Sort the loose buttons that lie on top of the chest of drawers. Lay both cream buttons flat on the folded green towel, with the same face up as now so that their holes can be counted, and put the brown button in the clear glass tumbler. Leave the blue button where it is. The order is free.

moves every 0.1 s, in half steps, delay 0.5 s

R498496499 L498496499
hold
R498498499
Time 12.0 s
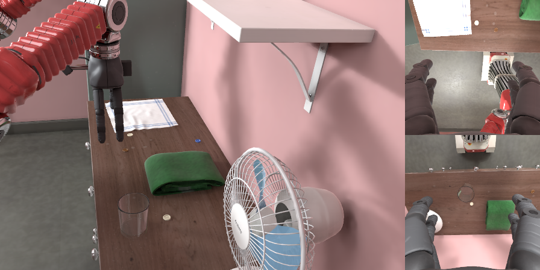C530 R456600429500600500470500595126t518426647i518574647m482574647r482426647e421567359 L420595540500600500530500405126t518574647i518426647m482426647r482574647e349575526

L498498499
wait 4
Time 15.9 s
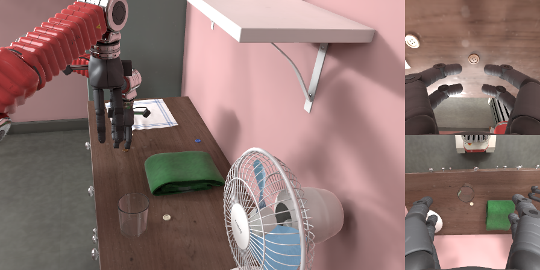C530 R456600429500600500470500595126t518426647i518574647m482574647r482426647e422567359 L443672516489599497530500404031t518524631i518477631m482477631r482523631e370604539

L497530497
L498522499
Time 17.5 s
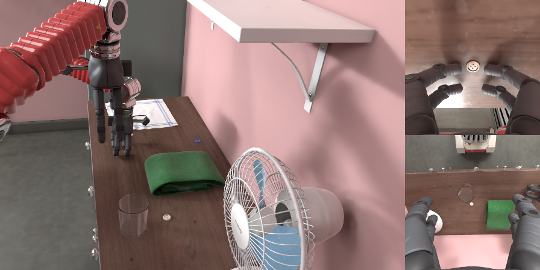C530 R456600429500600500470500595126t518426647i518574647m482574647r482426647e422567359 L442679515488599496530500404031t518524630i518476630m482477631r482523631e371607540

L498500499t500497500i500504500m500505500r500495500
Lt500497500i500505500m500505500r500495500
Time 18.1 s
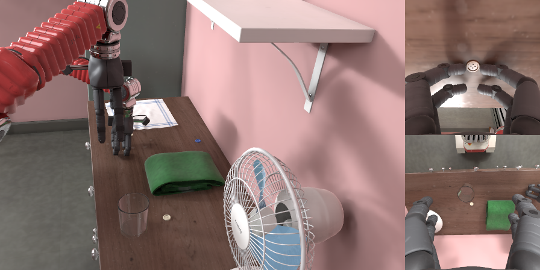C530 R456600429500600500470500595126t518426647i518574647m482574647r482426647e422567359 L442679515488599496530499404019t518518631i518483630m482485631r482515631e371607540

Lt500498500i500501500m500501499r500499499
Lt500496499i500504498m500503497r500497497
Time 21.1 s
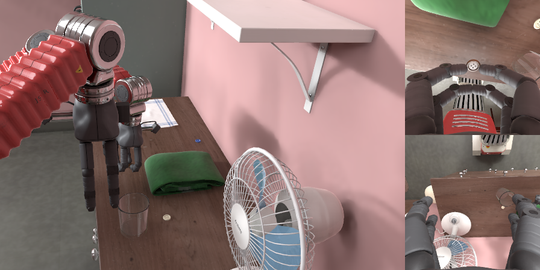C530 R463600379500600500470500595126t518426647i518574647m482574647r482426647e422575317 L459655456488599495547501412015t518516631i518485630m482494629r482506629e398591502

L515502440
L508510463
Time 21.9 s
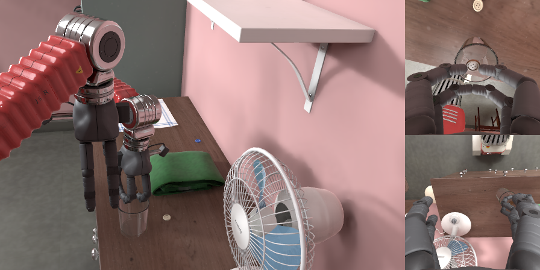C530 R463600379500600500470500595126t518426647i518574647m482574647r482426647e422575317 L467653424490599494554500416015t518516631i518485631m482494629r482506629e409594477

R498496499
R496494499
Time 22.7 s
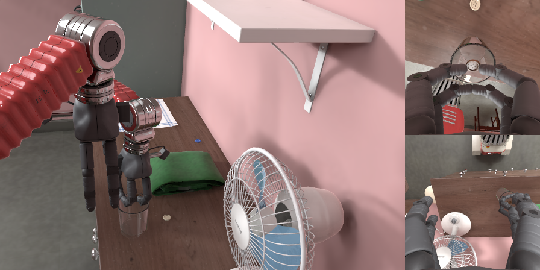C530 R463599379500600500470500595126t518426647i518574647m482574647r482426647e422575317 L468653423490599493554500416015t518516631i518485631m482494629r482506629e409594478

L498510499t500497499i500504499m500503499r500497499
L498504499t500499500i500502500m500501500r500499500
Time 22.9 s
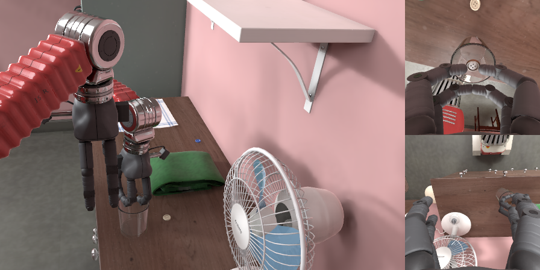C530 R463599379500600500470500595126t518426647i518574647m482574647r482426647e422575317 L468653423490599493554500416015t518516631i518485631m482494629r482506629e409594478

Lt500501500i500499500m500499500r500501500
L498498499
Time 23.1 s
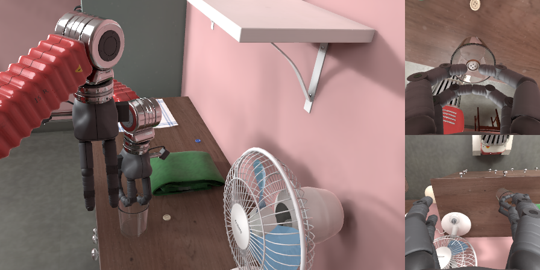C530 R463599379500600500470500595126t518426647i518574647m482574647r482426647e422575317 L468653423490599493554500416015t518516631i518485631m482494629r482506629e409594478

Lt500502499m500499499r500501499
Lt500503500i500496500m500493500r500507500
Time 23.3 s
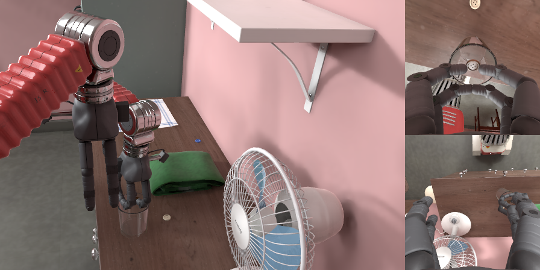C530 R463599379500600500470500595126t518426647i518574647m482574647r482426647e422575317 L467655423490599494553500416015t518516631i518485631m482494629r482506629e409595478

Lt500506500i500493500m500488501r500512501
Lt500504500m500488501r500512501
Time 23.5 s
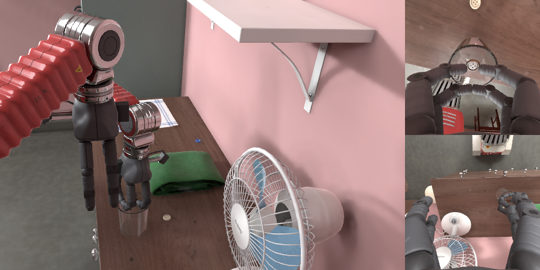C530 R463599379500600500470500595126t518426647i518574647m482574647r482426647e422575317 L467656423490599493554500416015t518516631i518484631m482493630r482507630e409595478

Lt500501500i500497500
hold
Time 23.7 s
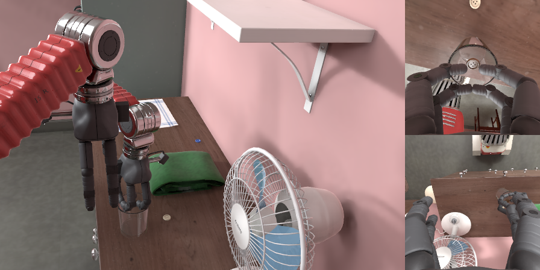C530 R463599379500600500470500595126t518426647i518574647m482574647r482426647e422575317 L467656423490599493554500416016t518516631i518484631m482493630r482507630e409595478

Li500502500
hold
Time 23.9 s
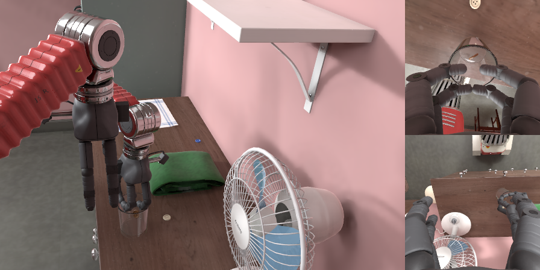C530 R463599379500600500470500595126t518426647i518574647m482574647r482426647e422575317 L467656423490599493554500416020t518519630i518482631m482490630r482510630e409595478

hold
hold
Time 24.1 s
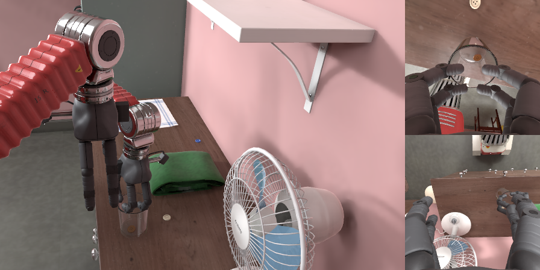C530 R463599379500600500470500595126t518426647i518574647m482574647r482426647e422575317 L467656423490599493554500416027t518522631i518479631m482483630r482517630e409595478

L498488499t500503500i500497500m500497500r500503500
L498480499e494488492
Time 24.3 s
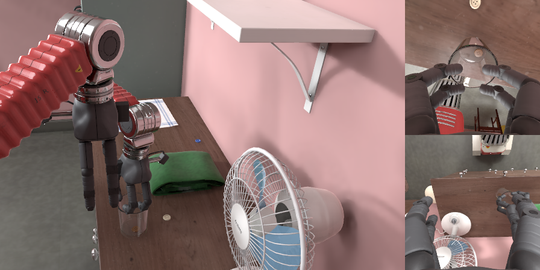C530 R463599379500600500470500595126t518426647i518574647m482574647r482426647e422575317 L467656423490599493554500416027t518521631i518478631m482480630r482520630e409595478

L503464503
L512454508
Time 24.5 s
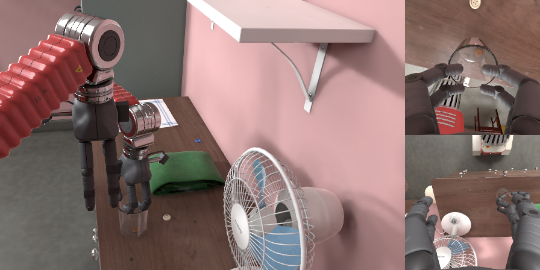C530 R463599379500600500470500595126t518426647i518574647m482574647r482426647e422575317 L467656423490599493554500416026t518521631i518479631m482480630r482520630e409595478

L537462522
L560480534
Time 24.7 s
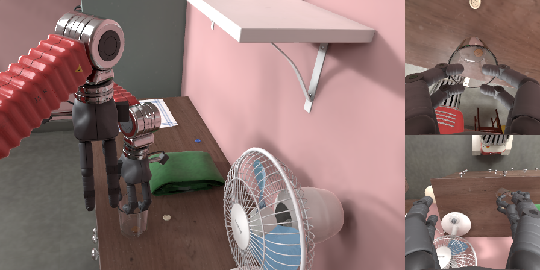C530 R463599379500600500470500595126t518426647i518574647m482574647r482426647e422575317 L467656423490599494554500416025t518521631i518479631m482479630r482521630e409595478

L569500541
L565512540
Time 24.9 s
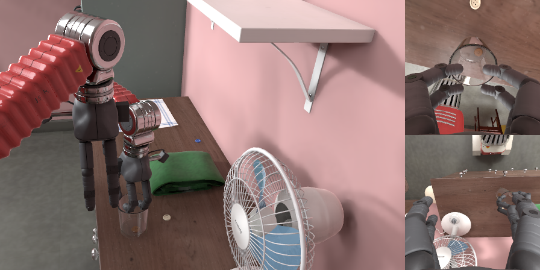C530 R463599379500600500470500595126t518426647i518574647m482574647r482426647e422575317 L467655423490599494554500416029t518523631i518478631m482478631r482522631e409594478

L549534530
L534562519
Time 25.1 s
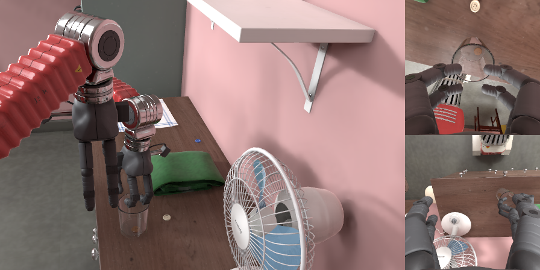C530 R463599379500600500470500595126t518426647i518574647m482574647r482426647e422575317 L469649425490599493554500416031t518523631i518477631m482477631r482523631e409594475

L518580510
L504578506
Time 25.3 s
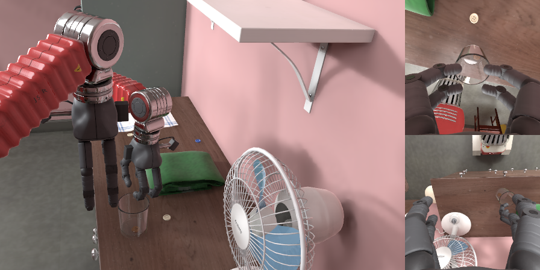C530 R463599379500600500470500595126t518426647i518574647m482574647r482426647e422575317 L475648428490599493554500416031t518524631i518476631m482477631r482523631e410596473

L497568501
L498552499
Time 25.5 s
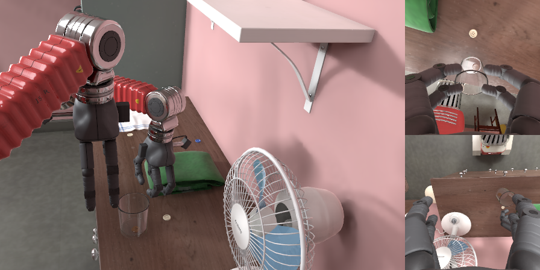C530 R463599379500600500470500595126t518426647i518574647m482574647r482426647e422575317 L482649432489599493554500416031t518524631i518476631m482477631r482523631e413602468

L501530498
hold
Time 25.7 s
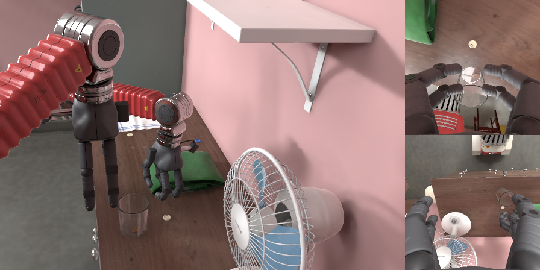C530 R463599378500600500470500595126t518426647i518574647m482574647r482426647e422575317 L486656434489599493553500416031t518524631i518476631m482477631r482523631e416607466

hold
hold
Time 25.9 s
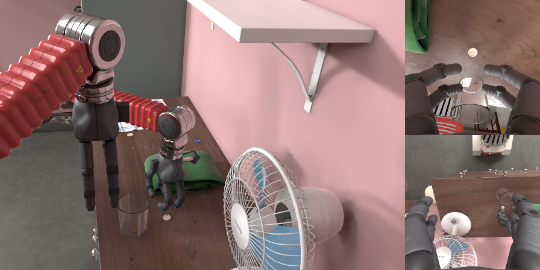C530 R463599379500600500470500595126t518426647i518574647m482574647r482426647e422575317 L487665435489599493554500416031t518524631i518476631m482477631r482523631e417610469

hold
hold
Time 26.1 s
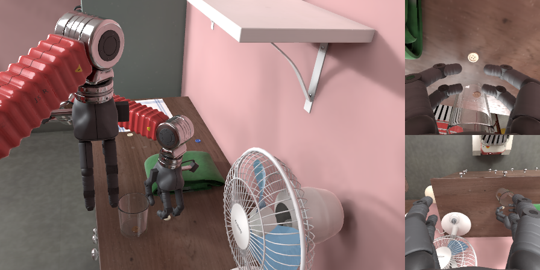C530 R463599379500600500470500595126t518426647i518574647m482574647r482426647e422575317 L487671435490599493554500416031t518524631i518476631m482477631r482523631e417612471

L496502499
L494514498
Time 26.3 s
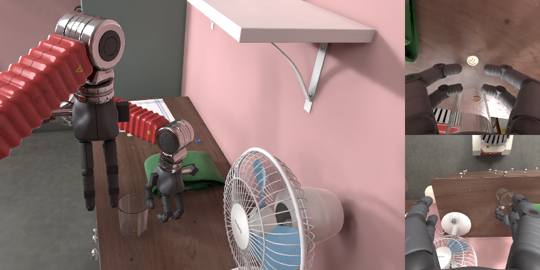C530 R463599379500600500470500595126t518426647i518574647m482574647r482426647e422575317 L487673435490599493554500416031t518524631i518476631m482477631r482523631e418613471

L494526500
L496528501
L496522499
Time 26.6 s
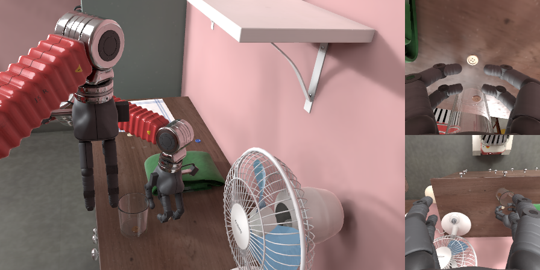C530 R463599379500600500470500595126t518426647i518574647m482574647r482426647e422575317 L487672435490599493554500416031t518524631i518476631m482477631r482523631e418613471

L498514499
L498510499
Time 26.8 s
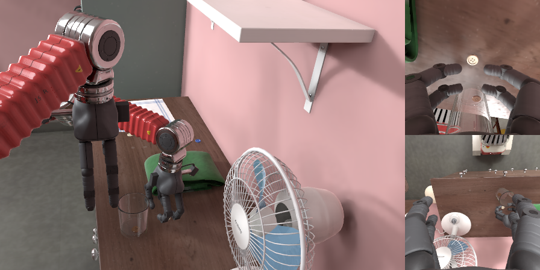C530 R463599379500600500470500595126t518426647i518574647m482574647r482426647e422575317 L487673435490599493554500416031t518524631i518476631m482477631r482523631e418613471

hold
hold
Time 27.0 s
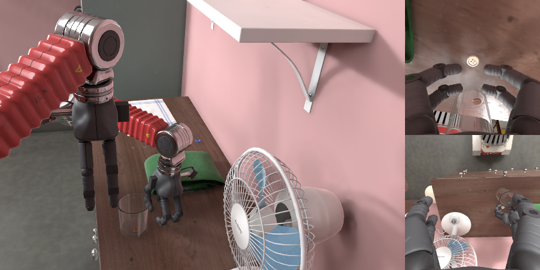C530 R463599379500600500470500595126t518426647i518574647m482574647r482426647e422575317 L486677435490599493553500416031t518524631i518476631m482477631r482523631e418614473

Lt500498501m500501500r500499500
L498502499t500494501i500503501m500504500r500496500
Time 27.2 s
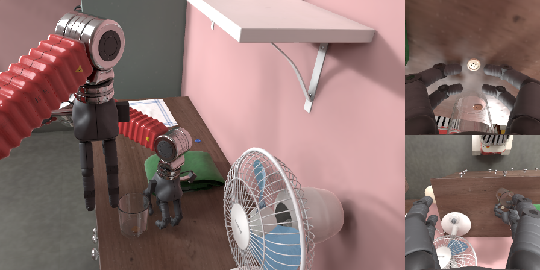C530 R463599379500600500470500595126t518426647i518574647m482574647r482426647e422575317 L486679435490599493554500416031t518524631i518476631m482477631r482523631e418615474

L498500499i500504501m500505500r500495500
Li500504501m500505500r500495500
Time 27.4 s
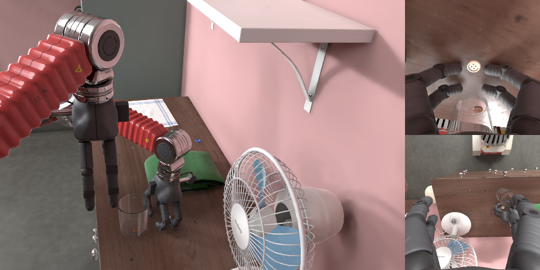C530 R463599379500600500470500595126t518426647i518574647m482574647r482426647e422575317 L486679435490599494554500416031t518524630i518477630m482477631r482523631e418615474

Lt500498500i500504501m500505500r500495500
Li500504501m500505500r500495500
L498498499t500498500i500504500m500505500r500495500
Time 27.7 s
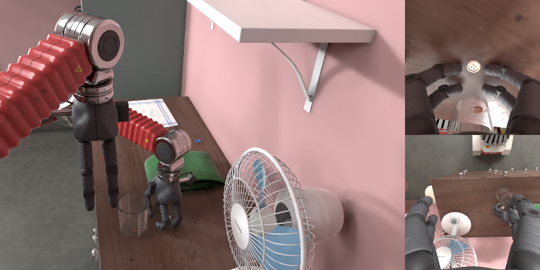C530 R463599379500600500470500595126t518426647i518574647m482574647r482426647e422575317 L486679435490599494554500416031t518523630i518477630m482477631r482523631e418615474

Lt500497500i500504500m500505500r500495500
L499500497t500502500i500500501m500505500r500495500
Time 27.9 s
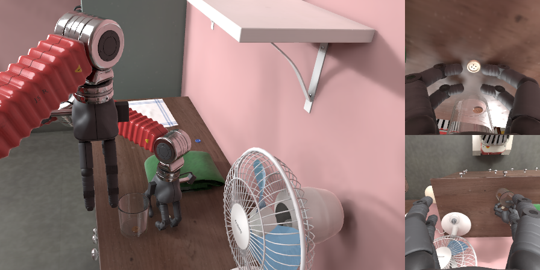C530 R463599379500600500470500595126t518426647i518574647m482574647r482426647e422575317 L486679435490599494554500416024t518519630i518479630m482479631r482521631e418615474

Li500499500m500505500r500495500
Lm500505500r500495500
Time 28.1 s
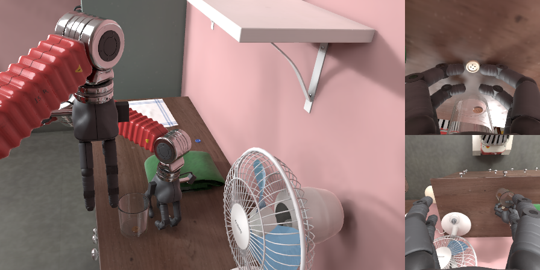C530 R463599379500600500470500595126t518426647i518574647m482574647r482426647e422575317 L486679435490599494554500416020t518517630i518481630m482483631r482517631e418615474

Lm500505500r500495500
Lm500505500r500495500
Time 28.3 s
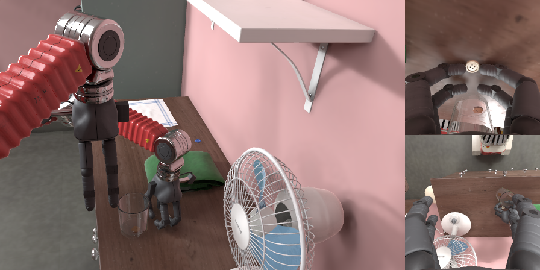C530 R463599379500600500470500595126t518426647i518574647m482574647r482426647e422575317 L486679435490599494554500416018t518517630i518483630m482485631r482515631e418615474

Lt500497500i500503500m500502499r500498499
Lt500495499i500506498m500504496r500496496
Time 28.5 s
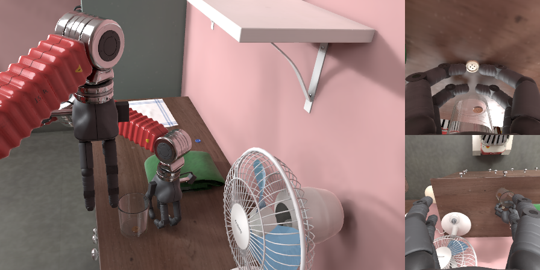C530 R463599379500600500470500595126t518426647i518574647m482574647r482426647e422575317 L486679435490599494554500416017t518516630i518483630m482488631r482512631e418615474

Lt500494499m500505496r500495496
hold
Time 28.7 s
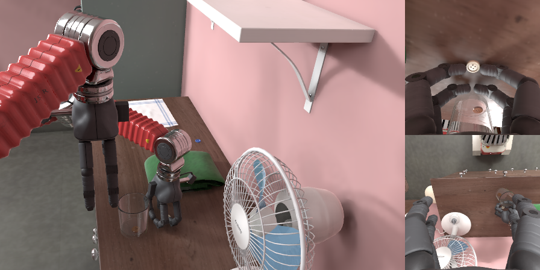C530 R463599379500600500470500595126t518426647i518574647m482574647r482426647e422575317 L486679435490599494554500416019t518518630i518483630m482491631r482509631e418615474

Lt500496499i500506498m500504498r500496498
hold
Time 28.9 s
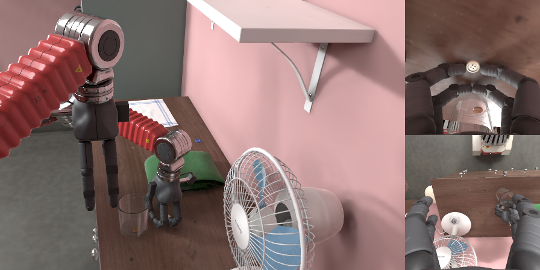C530 R463599379500600500470500595126t518426647i518574647m482574647r482426647e422575317 L486679435490599494554500416018t518517630i518483630m482493631r482507631e418615474

L498496499
L498492499
